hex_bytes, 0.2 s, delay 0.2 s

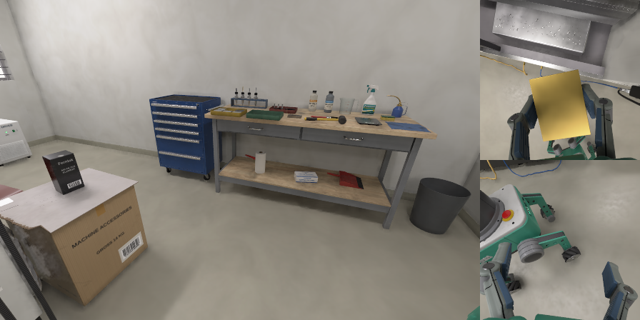R 229 830 170, -69 71 -10, 26 38 89, 116. L -892 191 -89, -31 95 -3, -8 0 100, 59. Base. Head -20 24. Camera 1318, 0 41 91, 100 -1 0

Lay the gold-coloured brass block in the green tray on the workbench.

8008008008008008000007FF8008018008008009376AE51F7FF800800
